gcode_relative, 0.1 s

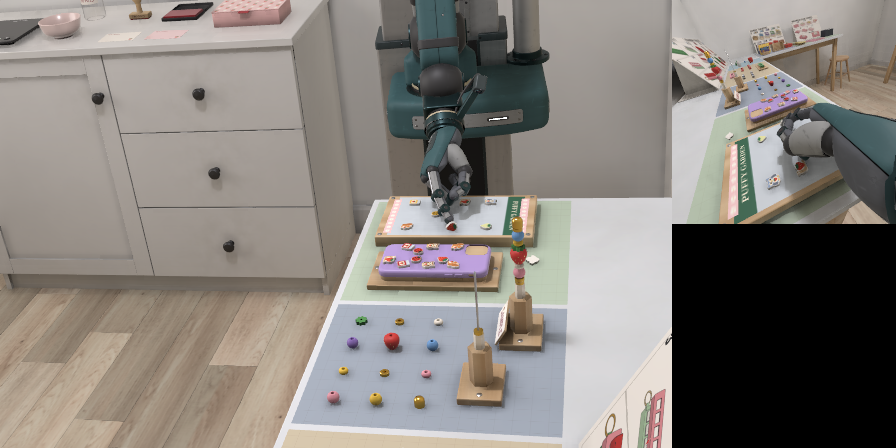R 546 58 31, 52 58 -63, 70 -71 -8, 0, tips 33 78 95, 29 110 122, 5 40 64. Camera 1908 85 733, -87 -16 -46, -11 99 -12

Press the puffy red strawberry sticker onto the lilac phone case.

G91 G1 X-1.8 Y-0.7 Z-0.9 A-0.2 B0.3 C0.2 S0.0
